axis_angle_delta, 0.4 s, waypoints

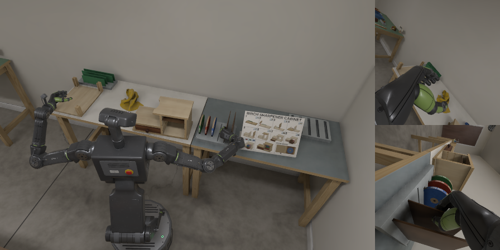R 421 -662 110, 86 -19 -47, 23 97 4, 0, tips 15 38 124, 21 50 125, 3 51 124, -13 51 121, -27 52 109. L 399 406 460, 67 -69 -26, -72 -70 -2, 60, tips 15 -10 124, 21 -85 126, 4 -84 126, -13 -85 122, -28 -87 109. Base. Camera -895 -378 1528, 70 0 -71, 1 -100 1

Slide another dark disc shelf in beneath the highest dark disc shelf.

right position: 0.1 0.0 3.5; rotation: -0.71 0.07 0.70 3.4; thumb: 0.4 3.3 -1.6; index: -0.2 -1.6 -0.7; middle: 0.2 -0.7 -0.4; ring: 0.1 -0.6 -0.3; little: 0.1 -0.2 -0.1
left position: 0.0 0.0 0.0; rotation: -0.80 -0.59 -0.07 0.1; gripper: 6.0; thumb: 0.0 0.0 0.0; middle: 0.0 -0.1 0.0; ring: 0.0 0.0 0.0; little: 0.0 0.0 0.0
base: 0.0 0.0 0.0
